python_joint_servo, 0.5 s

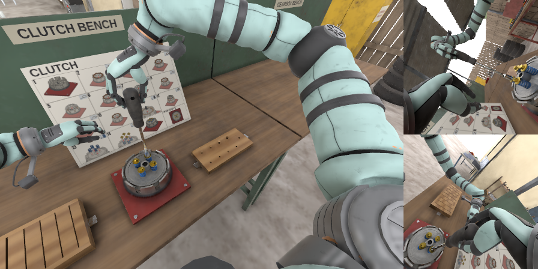R joints 99 60 -67 96 141 -78 -1, 478 -73 316, 0 0 -100, 16 99 0, 24, tips 13 18 104, 20 56 105, 3 55 105. L joints 47 33 -24 91 122 -61 -53, 539 31 196, 32 -65 -69, 10 75 -65, 5, tips 13 -27 105, 13 -52 106, 6 -37 62. Torso joints 270. Base. Head -29 41. Camera 119 -41 549, 60 -37 -71, -48 -87 5
right.servo_j([1.727, 1.050, -1.167, 1.675, 2.458, -1.358, -0.016])
right.gripper.move(0.024)
right.move_thumb(0.013, 0.018, 0.104)
right.move_index(0.020, 0.056, 0.105)
right.move_middle(0.003, 0.055, 0.105)
left.servo_j([0.817, 0.583, -0.412, 1.580, 2.135, -1.068, -0.930])
left.gripper.move(0.005)
left.move_thumb(0.013, -0.027, 0.105)
left.move_index(0.013, -0.052, 0.106)
left.move_middle(0.006, -0.037, 0.062)
torso.move(0.270)
base.move(0.000, 0.000, 0.000)
head.move(-0.509, 0.708)

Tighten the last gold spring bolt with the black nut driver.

right.servo_j([1.757, 1.084, -1.208, 1.741, 2.347, -1.274, 0.155])
right.gripper.move(0.010)
right.move_thumb(0.016, 0.050, 0.092)
right.move_index(0.018, 0.040, 0.100)
right.move_middle(0.004, 0.038, 0.098)
left.move_thumb(0.013, -0.028, 0.105)
left.move_middle(0.005, -0.037, 0.062)
